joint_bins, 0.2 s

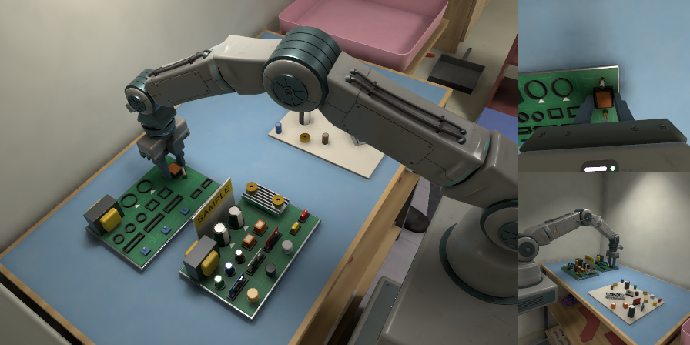R joints -8 61 -3 58 3 61 9, 730 79 35, 0 0 -100, -6 -100 0, 38. Torso joints 458. Base. Camera 164 503 774, 39 -52 -76, -84 -54 -6

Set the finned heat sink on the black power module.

128 123 128 129 128 131 128 101 128 128 128 128
